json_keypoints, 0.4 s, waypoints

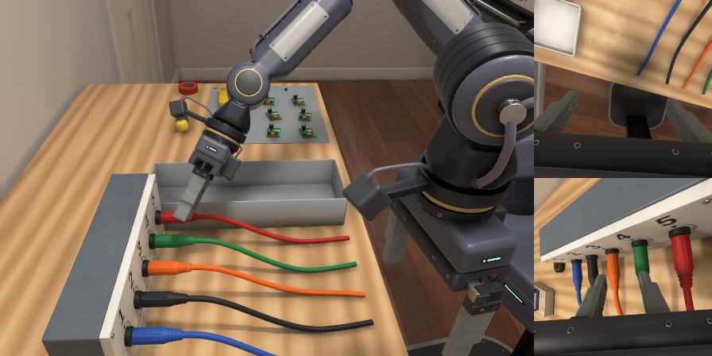R 654 -150 137, 55 43 -71, -17 -78 -60, 40. L 438 162 245, 0 0 -100, 0 -100 0, 110. Camera 660 405 591, -20 -79 -58, -97 23 1
{"right": {"points": [587.8, -201.6, 222.9, 659.2, -126.6, 155.2, 649.2, -173.2, 119.4]}, "left": {"points": [438.5, 162.4, 365.1, 438.3, 97.5, 245.1, 438.2, 227.5, 245.2]}}

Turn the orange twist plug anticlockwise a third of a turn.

{"right": {"points": [591.2, -198.7, 218.8, 663.5, -123.4, 152.5, 653.8, -169.8, 116.2]}, "left": {"points": [438.0, 161.7, 364.7, 438.0, 96.8, 244.7, 437.8, 226.8, 244.8]}}
